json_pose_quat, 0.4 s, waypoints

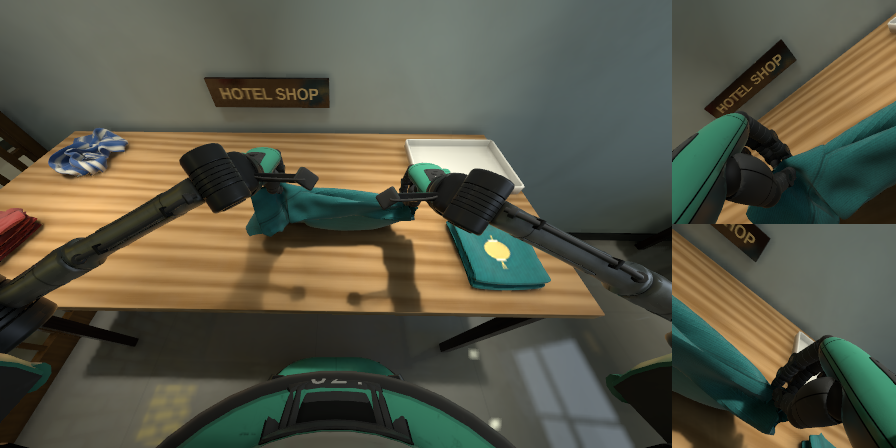R 453 -156 960, 26 0 -97, 97 -1 26, 0, tips 17 48 121, 23 59 126, 4 55 124, -13 52 122, -28 53 109. L 469 124 982, 26 0 -97, -97 1 -26, 0, tips 16 -45 122, 21 -60 126, 4 -58 126, -13 -52 122, -28 -54 110. Base. Head 0 48. Camera 117 0 1323, 60 0 -80, 0 -100 0
{"right": {"position": [0.453, -0.156, 0.960], "rotation": [0.091, 0.706, 0.696, 0.094], "gripper": 0.000, "thumb": [0.017, 0.048, 0.121], "index": [0.023, 0.059, 0.126], "middle": [0.004, 0.055, 0.124], "ring": [-0.013, 0.052, 0.122], "little": [-0.028, 0.053, 0.109]}, "left": {"position": [0.469, 0.124, 0.982], "rotation": [0.093, -0.697, 0.705, -0.093], "gripper": 0.000, "thumb": [0.016, -0.045, 0.122], "index": [0.021, -0.060, 0.126], "middle": [0.004, -0.058, 0.126], "ring": [-0.013, -0.052, 0.122], "little": [-0.028, -0.054, 0.110]}, "base": [0.000, 0.000, 0.000], "head": [0.001, 0.839]}

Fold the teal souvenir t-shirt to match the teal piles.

{"right": {"position": [0.455, -0.157, 0.925], "rotation": [0.092, 0.706, 0.696, 0.095], "thumb": [0.018, 0.066, 0.112], "index": [0.020, 0.043, 0.120], "middle": [0.005, 0.050, 0.122], "ring": [-0.013, 0.053, 0.122], "little": [-0.027, 0.054, 0.109]}, "left": {"position": [0.466, 0.124, 0.943], "thumb": [0.019, -0.064, 0.112], "index": [0.020, -0.043, 0.120], "middle": [0.005, -0.050, 0.122], "little": [-0.028, -0.055, 0.110]}, "base": [0.000, -0.001, 0.000]}
